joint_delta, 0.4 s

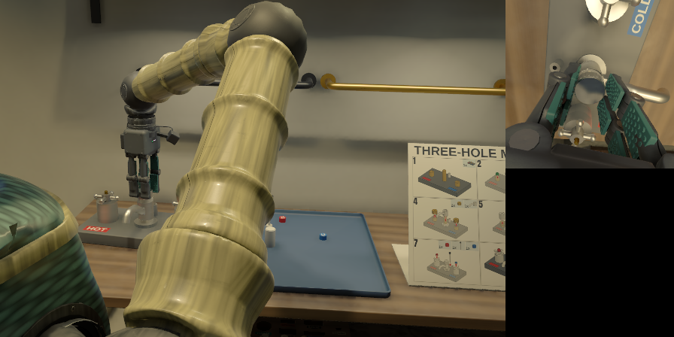R joints 124 -3 55 74 135 71 145, 778 215 124, 0 0 -100, -100 -6 0, 34. Torso joints 493. Base. Camera -203 -393 536, 90 31 -30, 33 -94 2

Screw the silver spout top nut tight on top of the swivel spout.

R505495491499508498539493 B500500500
